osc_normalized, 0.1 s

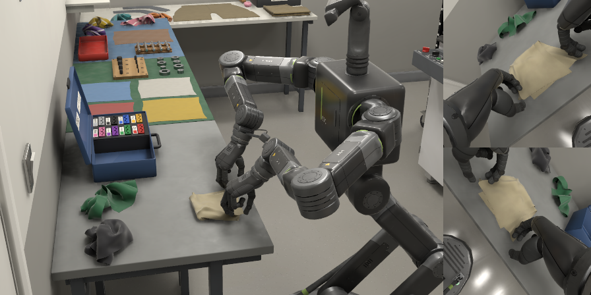R 356 -89 868, -16 -6 -98, 91 37 -17, 27, tips 15 26 125, 24 67 125, 6 68 126, -10 41 66, -21 39 59. L 381 93 879, 2 0 -100, -98 17 -2, 27, tips 15 -26 125, 24 -67 125, 6 -68 126, -10 -40 66, -22 -39 60. Base. Camera 713 1536 1808, -17 -88 -44, -98 20 -1

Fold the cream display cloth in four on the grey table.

[0.000, 0.000, 0.000, 0.000, 0.000, 0.000, 0.44, 0.000, 0.000, 0.000, 0.000, 0.000, 0.000, 0.000, 0.000, 0.000, 0.000, 0.000, 0.000, 0.000, 0.000, 0.000, 0.004, 0.005, -0.005, 0.007, -0.009, 0.018, 0.45, 0.000, 0.000, 0.000, 0.000, 0.000, 0.000, 0.000, 0.000, 0.000, 0.000, 0.000, 0.000, 0.000, 0.000, 0.000, 0.000, 0.000, 0.000]
